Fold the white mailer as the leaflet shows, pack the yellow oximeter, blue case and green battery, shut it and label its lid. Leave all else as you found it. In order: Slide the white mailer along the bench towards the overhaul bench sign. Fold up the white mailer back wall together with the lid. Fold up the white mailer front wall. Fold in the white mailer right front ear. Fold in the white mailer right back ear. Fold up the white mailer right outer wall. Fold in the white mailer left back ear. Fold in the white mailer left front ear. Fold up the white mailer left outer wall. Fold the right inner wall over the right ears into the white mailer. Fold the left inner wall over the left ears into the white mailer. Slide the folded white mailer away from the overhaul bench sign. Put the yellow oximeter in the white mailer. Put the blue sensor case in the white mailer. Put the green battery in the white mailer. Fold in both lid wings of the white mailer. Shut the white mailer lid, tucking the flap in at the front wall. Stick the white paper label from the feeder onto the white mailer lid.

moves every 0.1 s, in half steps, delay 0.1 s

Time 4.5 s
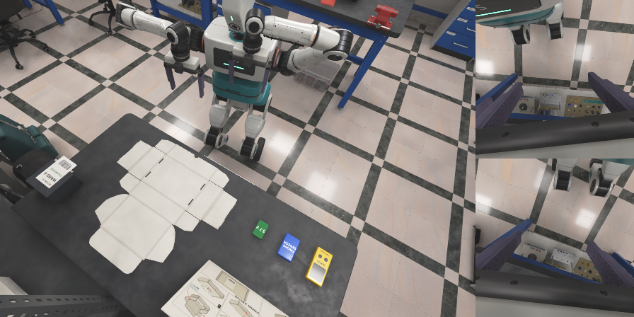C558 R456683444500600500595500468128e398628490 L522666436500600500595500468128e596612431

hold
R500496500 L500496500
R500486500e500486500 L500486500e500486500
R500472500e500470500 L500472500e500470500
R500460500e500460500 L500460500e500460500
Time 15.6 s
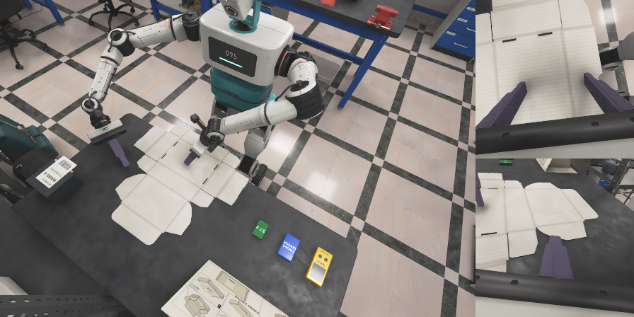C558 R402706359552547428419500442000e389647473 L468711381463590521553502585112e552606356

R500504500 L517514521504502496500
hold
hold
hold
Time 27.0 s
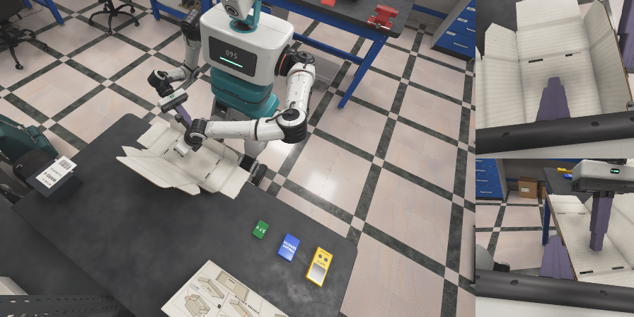C558 R464699403564546439431500427000e439705502 L452711382460588524554501584000e549627352

R462508441511476516500
R464520445510482514500
R475518463504490508500
R488508488498500502500e504502490
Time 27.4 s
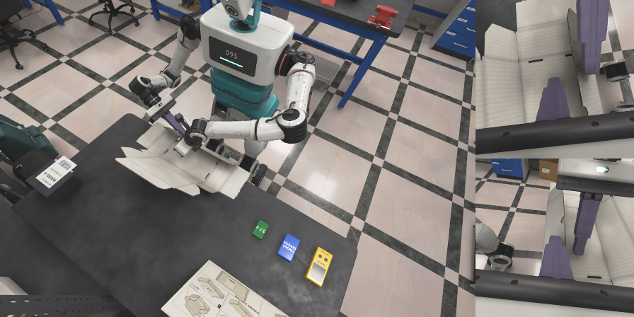C558 R457701392568559456445501416000e425700484 L451711381459588524554502584000e548627352

R502492514492512494500
R511482538488522488500
R512492560487526484500
R508504568485528481500e594516627
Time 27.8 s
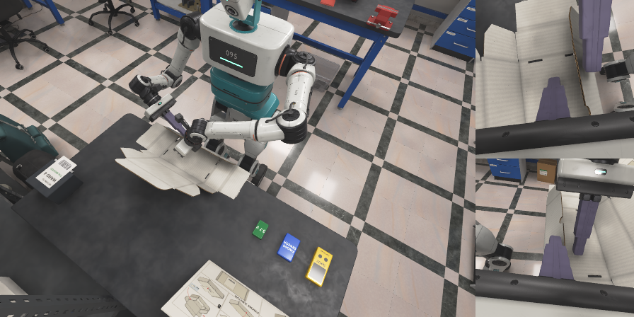C558 R459698398566552447438500422000e434704499 L451711381459588524554502584000e549627352

R500518568485526481500e610504624
R486530564486518486500e597490603
R466536553492496492500
R451536540500476498500
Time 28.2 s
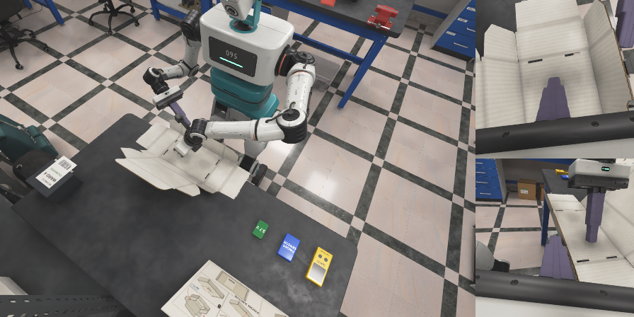C558 R458702413563538432427500432000e450703519 L451711381459588524554502584000e549627352

R441532534504462502500
R441526528504460504500
R461514517502474502500
R488506506502492502500
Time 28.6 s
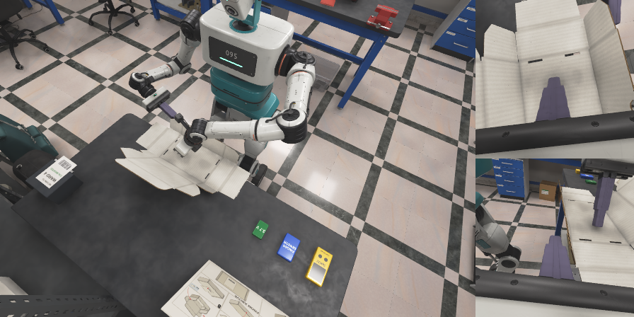C558 R446708420577540451446500416000e433699513 L451711381459588524554502584000e549627352

hold
hold
hold
hold
R498502498
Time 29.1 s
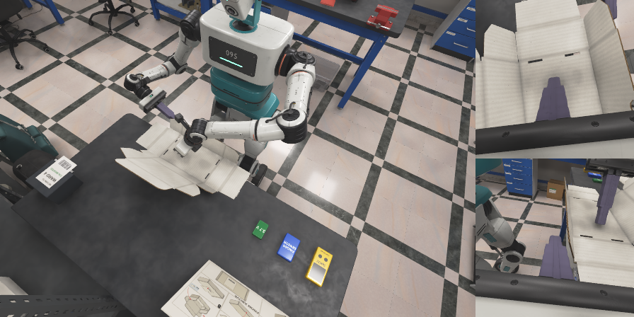C558 R445708420578541452447500415000e433699513 L451711381459588524554502584000e549627352

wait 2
R475488475500498498500
R454474450e452496438
R462472437500498500500e456496429
R486474432e470498435
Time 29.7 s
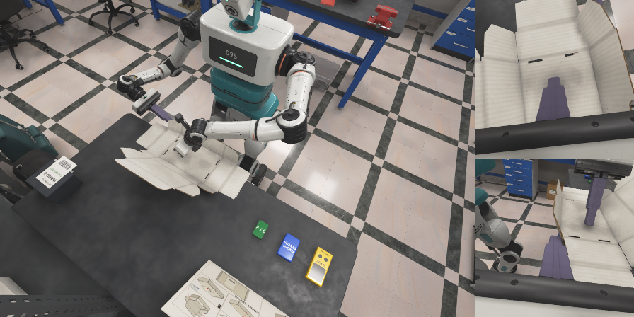C558 R439704411579540453449500414000e425699503 L451711381459588524554502584000e549627352

R510478432e484502443
R528486437e500506452
R546494449e513510466
R557502466e523514483
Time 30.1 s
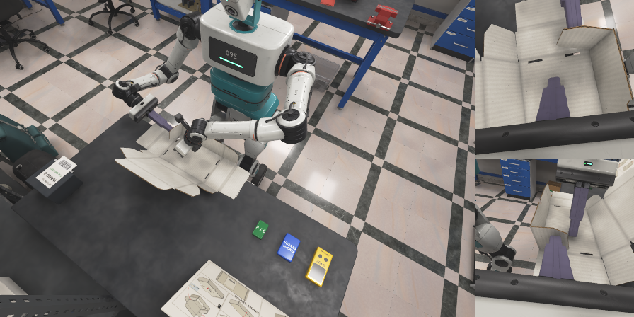C558 R445700398579541453449500414000e424700492 L451711381459588524554502584000e549627352

R563510484e530516501
R556514498e532516511
R532512503
R506504500
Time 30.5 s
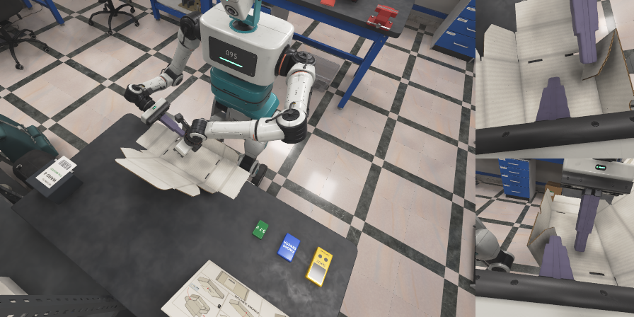C558 R456702397578541453448500414000e430703493 L451711381459588524554502584000e549627352

R468494497
R436490500
R414498511
R403510519
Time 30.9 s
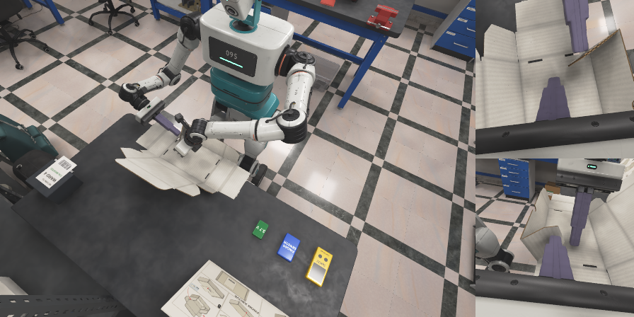C558 R445701398578540453449500414000e424700492 L451711381459588524554502584000e549627352

R398514505500506500500e468480495
R396514485500514500500e473482483
R399514471502516500500e473480475
R401514461502518500500e471478467
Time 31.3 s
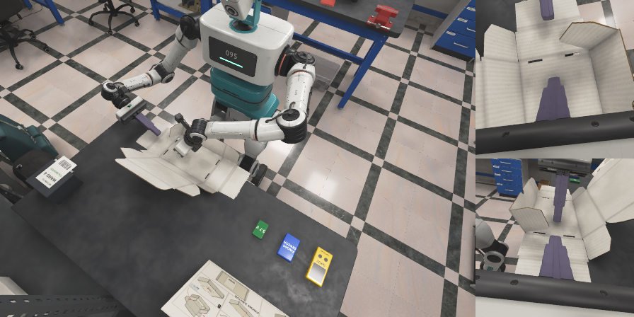C558 R425704397576540448443500418000e419696491 L451711381459588524554502584000e549627352

R414516441500518502500e475480453
R430520422500518502500
R441520408502516502500
R451518410502514502500
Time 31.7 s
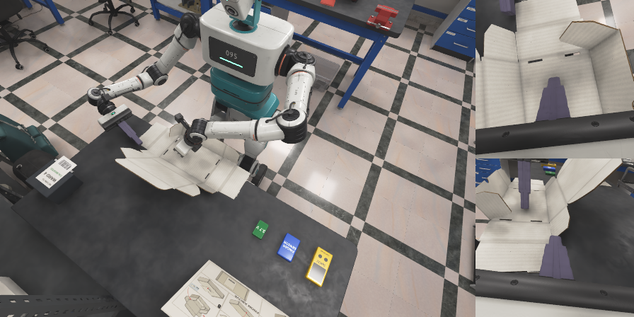C558 R406707381568540438433500426000e412690476 L451711381459588524554502584000e549627352

R488514436500504502500
R525508465500492500500
R541504477500486500500
R542500485500484502500
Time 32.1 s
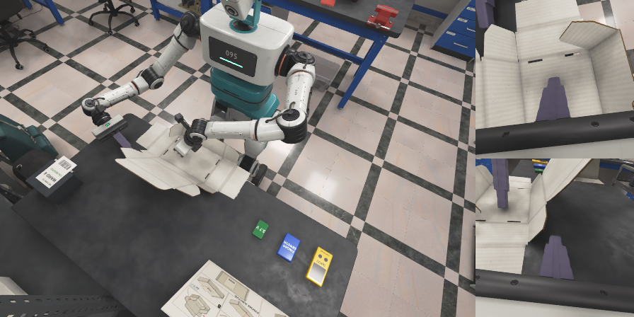C558 R408708372569540440435500424000e411687468 L451711381459588524554502584000e549627352

R544484513500484502500
R543470541502482500500e507514518
R546466548502484498500
R555466534500486498500
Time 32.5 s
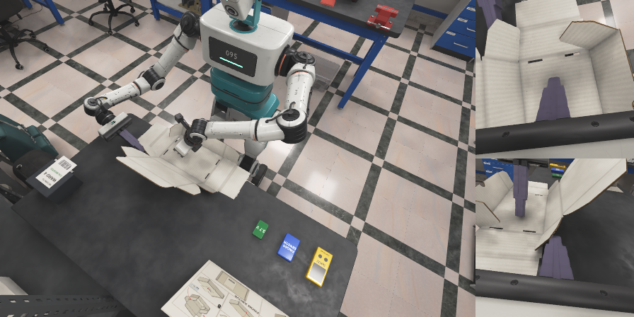C558 R417704377576541449444500417000e412688468 L451711381459588524554502584000e549627352

R562470516
R564478496
R563492478
R555504462
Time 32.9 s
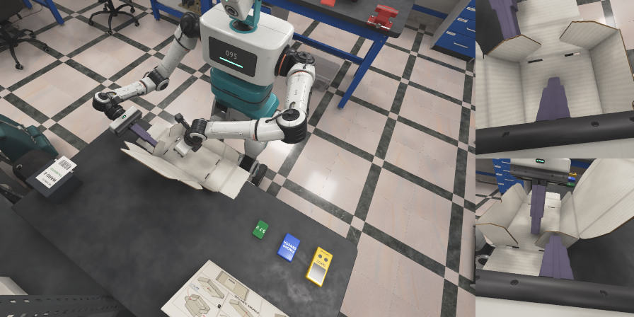C558 R431698379578541453448500415000e416692472 L451711381459588524554502584000e549627352

R542514451
R528518451
R513514468
R502506492
